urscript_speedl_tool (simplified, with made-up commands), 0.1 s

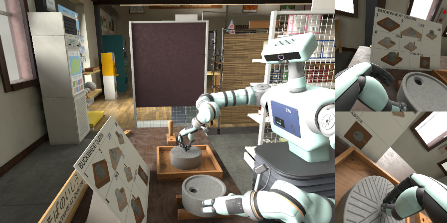R 77 424 921, 0 100 5, -96 -1 26, 3, tips 13 30 104, 17 41 104, 2 49 106. L 128 411 526, -13 57 81, 97 -8 21, 45, tips 12 -10 104, 18 -69 105, 4 -68 105. Base. Camera 517, 0 26 96, 100 2 0

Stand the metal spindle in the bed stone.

right: speedl(in_tool([0.026, -0.011, -0.085, -0.06, 0.17, 0.00]), a=5)
right: rq_move(233)
right: set_thumb([0.000, 0.000, 0.000])
right: set_index([0.000, 0.014, -0.001])
right: set_middle([0.000, 0.000, 0.000])
left: speedl(in_tool([-0.003, 0.002, 0.007, 0.00, 0.00, 0.00]), a=5)
left: rq_move(110)
left: set_thumb([0.000, 0.000, 0.000])
left: set_index([0.000, 0.000, 0.000])
left: set_middle([0.000, 0.000, 0.000])
set_base([0.000, 0.000, 0.00])
